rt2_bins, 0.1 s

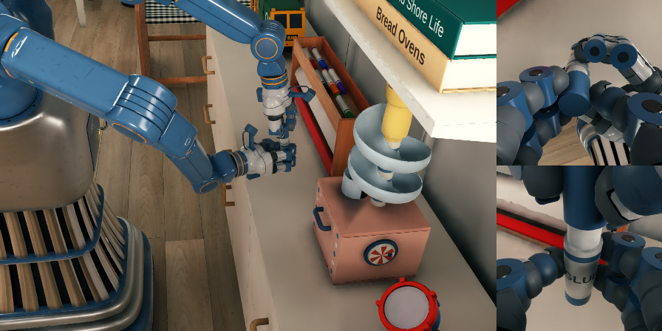R 628 -100 95, 93 38 -4, 38 -92 11, 18, tips 0 -20 115, 15 20 117, -15 21 117. L 620 -99 164, 20 0 -98, -45 -89 -9, 12, tips 0 18 116, 15 -17 117, -15 -16 117. Camera 372 -1107 805, 14 80 -59, 99 -15 3

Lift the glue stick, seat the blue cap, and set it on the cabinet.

0 128 128 128 128 128 128 249 128 128 128 128 128 128 128 128 128 128 128 128 128 128 128 255 128 128 128 128 128 128 128 128 128
